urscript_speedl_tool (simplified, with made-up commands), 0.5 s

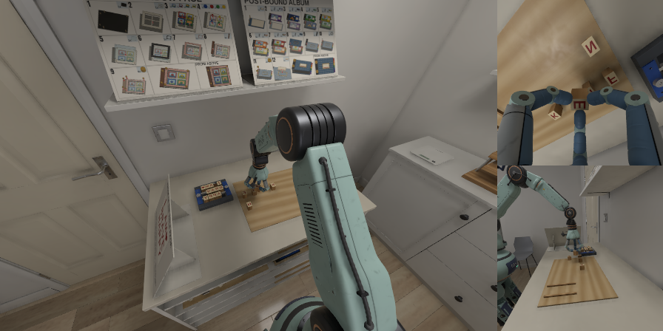R 45 628 559, -1 100 4, -67 -4 74, 25, tips 0 -21 132, 17 10 132, -18 10 133. Base. Camera 722, 0 65 76, 100 0 0

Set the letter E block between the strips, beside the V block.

speedl(in_tool([0.148, 0.154, 0.004, -0.04, -0.04, -1.94]), a=5)
rq_move(237)
set_thumb([0.000, 0.000, 0.000])
set_index([0.000, 0.000, 0.000])
set_middle([0.000, 0.000, 0.000])
set_base([0.000, 0.000, 0.000])
